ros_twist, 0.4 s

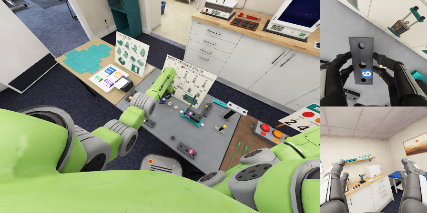R 422 -741 652, 40 -84 37, -84 -50 -21, 126, tips 18 -74 147, 18 74 147, -18 74 147, -18 -74 147. L 624 62 69, 0 0 -100, 8 -100 0, 43, tips 18 3 145, 18 -56 147, -18 -56 147, -18 3 145. Base. Camera 101 12 803, 49 10 -87, 19 -98 0

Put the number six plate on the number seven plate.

right_twist: {linear: {x: 0.000, y: 0.000, z: 0.000}, angular: {x: 0.00, y: 0.00, z: 0.00}}
right_gripper: {position: 0.126}
right_thumb: {thumb_x: 0.000, thumb_y: 0.000, thumb_z: 0.000}
right_index: {index_x: 0.000, index_y: 0.000, index_z: 0.000}
right_middle: {middle_x: 0.000, middle_y: 0.000, middle_z: 0.000}
right_ring: {ring_x: 0.000, ring_y: 0.000, ring_z: 0.000}
left_twist: {linear: {x: -0.033, y: -0.099, z: 0.192}, angular: {x: -0.01, y: -0.01, z: -0.91}}
left_gripper: {position: 0.028}
left_thumb: {thumb_x: 0.000, thumb_y: 0.004, thumb_z: 0.002}
left_index: {index_x: 0.000, index_y: 0.000, index_z: 0.000}
left_middle: {middle_x: 0.000, middle_y: 0.000, middle_z: 0.000}
left_ring: {ring_x: 0.000, ring_y: 0.002, ring_z: 0.004}
cmd_vel: {linear: {x: 0.000, y: 0.000}, angular: {z: 0.000}}
